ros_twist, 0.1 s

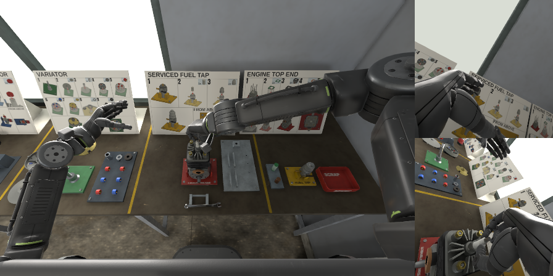R 454 32 213, 0 0 -100, 64 76 0, 6, tips 15 26 90, 16 52 92, 5 37 60, -8 34 54, -18 33 48. L 504 256 299, 38 -90 -22, -92 -35 -17, 81, tips 13 10 103, 18 -89 104, 3 -89 105, -11 -90 102, -24 -88 86. Base. Head 0 53. Camera 127 1 673, 60 0 -80, 0 -100 0

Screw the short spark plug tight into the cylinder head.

right_twist: {linear: {x: 0.000, y: 0.000, z: 0.000}, angular: {x: 0.00, y: 0.00, z: 0.00}}
right_gripper: {position: 0.003}
right_thumb: {thumb_x: -0.025, thumb_y: 0.013, thumb_z: 0.001}
right_index: {index_x: 0.024, index_y: -0.018, index_z: 0.001}
right_middle: {middle_x: 0.000, middle_y: 0.000, middle_z: 0.000}
right_ring: {ring_x: 0.000, ring_y: 0.000, ring_z: 0.000}
right_little: {little_x: 0.000, little_y: 0.000, little_z: 0.000}
left_twist: {linear: {x: 0.000, y: 0.000, z: 0.000}, angular: {x: 0.00, y: 0.00, z: 0.00}}
left_gripper: {position: 0.081}
left_thumb: {thumb_x: 0.000, thumb_y: 0.000, thumb_z: 0.000}
left_index: {index_x: 0.000, index_y: 0.000, index_z: 0.000}
left_middle: {middle_x: 0.000, middle_y: 0.000, middle_z: 0.000}
left_ring: {ring_x: 0.000, ring_y: 0.000, ring_z: 0.000}
left_little: {little_x: 0.000, little_y: 0.000, little_z: 0.000}
cmd_vel: {linear: {x: 0.000, y: 0.000}, angular: {z: 0.00}}
head: {pan: 0.00, tilt: 0.00}
